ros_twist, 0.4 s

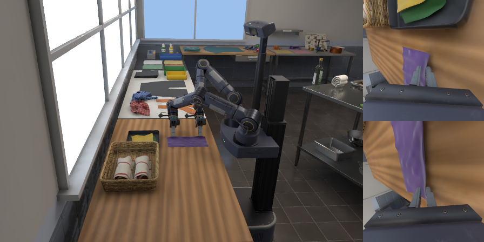R 330 -12 22, 0 67 -74, -1 -74 -67, 13. L 511 -15 21, 0 67 -74, -1 -74 -67, 13. Base. Camera 616 1813 905, -8 -92 -39, -100 8 2

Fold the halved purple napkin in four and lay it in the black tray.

right_twist: {linear: {x: -0.002, y: -0.028, z: 0.031}, angular: {x: 0.00, y: 0.00, z: 0.00}}
right_gripper: {position: 0.013}
left_twist: {linear: {x: 0.000, y: -0.026, z: 0.033}, angular: {x: 0.00, y: 0.00, z: 0.00}}
left_gripper: {position: 0.013}
cmd_vel: {linear: {x: 0.000, y: 0.000}, angular: {z: 0.000}}
